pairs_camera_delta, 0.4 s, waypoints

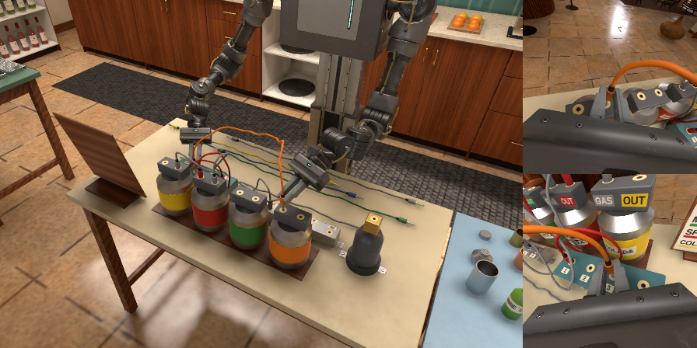R -239 -49 1354, 0 94 -34, -100 0 -1, 14. L 64 63 1031, -69 71 -9, -60 -50 63, 14. Base. Camera 935, 0 -77 -63

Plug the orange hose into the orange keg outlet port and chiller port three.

R: position x=+0 y=+10 z=+8 rotation rx=+0.1 ry=+0.0 rz=+0.0 grip=-14 | L: position x=+0 y=+10 z=+9 rotation rx=+0.0 ry=+0.0 rz=+0.1 grip=-14 | base forward=+0 left=+0 turn_left=+0.0
